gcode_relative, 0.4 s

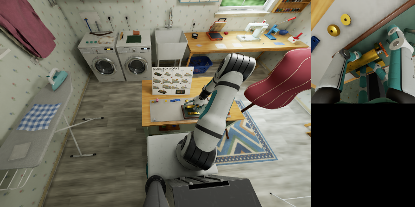R 484 -238 73, 0 8 -100, -100 2 0, 24, tips 0 -21 147, 90 -29 145, 11 16 146, -12 16 146, -89 -29 145. Base. Camera 3 193 941, 53 -5 -84, -9 -100 1

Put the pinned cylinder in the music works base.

G91 G1 X-0.4 Y-0.6 Z-5.8 A0.0 B0.0 C0.0 S8.9
